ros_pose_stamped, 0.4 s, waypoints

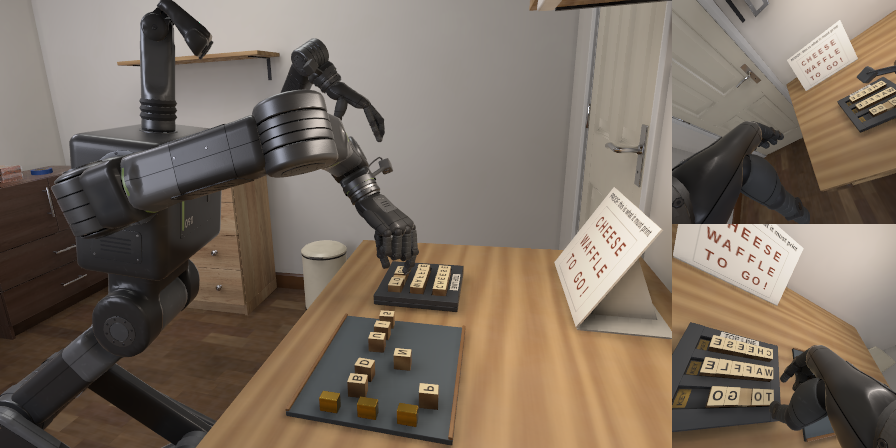R 491 -8 75, 0 1 -100, 81 -59 0, 18, tips 15 24 124, 15 70 125, 6 43 73, -10 40 66, -21 39 60. L 390 320 283, 0 0 -100, -100 0 0, 96, tips 15 12 123, 21 -106 124, 4 -106 125, -13 -107 122, -28 -104 102. Base. Camera 508 -850 406, -14 95 -28, 99 14 -5
right_pose: {position: {x: 0.4907, y: -0.0081, z: 0.0754}, orientation: {x: -0.891, y: -0.453, z: -0.002, w: 0.002}}
right_gripper: {position: 0.0177}
right_thumb: {thumb_x: 0.0151, thumb_y: 0.0240, thumb_z: 0.1243}
right_index: {index_x: 0.0155, index_y: 0.0703, index_z: 0.1255}
right_middle: {middle_x: 0.0063, middle_y: 0.0431, middle_z: 0.0735}
right_ring: {ring_x: -0.0095, ring_y: 0.0397, ring_z: 0.0656}
right_little: {little_x: -0.0210, little_y: 0.0392, little_z: 0.0595}
left_pose: {position: {x: 0.3901, y: 0.3197, z: 0.2826}, orientation: {x: 0.707, y: -0.707, z: 0.000, w: 0.001}}
left_gripper: {position: 0.0960}
left_thumb: {thumb_x: 0.0151, thumb_y: 0.0120, thumb_z: 0.1231}
left_index: {index_x: 0.0211, index_y: -0.1057, index_z: 0.1242}
left_middle: {middle_x: 0.0040, middle_y: -0.1062, middle_z: 0.1253}
left_ring: {ring_x: -0.0125, ring_y: -0.1069, ring_z: 0.1215}
left_little: {little_x: -0.0281, little_y: -0.1044, little_z: 0.1022}
base: {forward: 0.0000, left: 0.0000, turn_left: 0.000}

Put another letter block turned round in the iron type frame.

right_pose: {position: {x: 0.4783, y: -0.1016, z: 0.0745}, orientation: {x: -1.000, y: -0.022, z: 0.000, w: -0.001}}
right_gripper: {position: 0.0165}
right_thumb: {thumb_x: 0.0153, thumb_y: 0.0240, thumb_z: 0.1244}
right_index: {index_x: 0.0154, index_y: 0.0700, index_z: 0.1254}
right_middle: {middle_x: 0.0062, middle_y: 0.0433, middle_z: 0.0730}
right_ring: {ring_x: -0.0096, ring_y: 0.0397, ring_z: 0.0650}
right_little: {little_x: -0.0213, little_y: 0.0396, little_z: 0.0591}
left_pose: {position: {x: 0.3902, y: 0.3197, z: 0.2824}, orientation: {x: 0.707, y: -0.707, z: 0.000, w: 0.001}}
base: {forward: 0.0001, left: 0.0004, turn_left: 0.000}
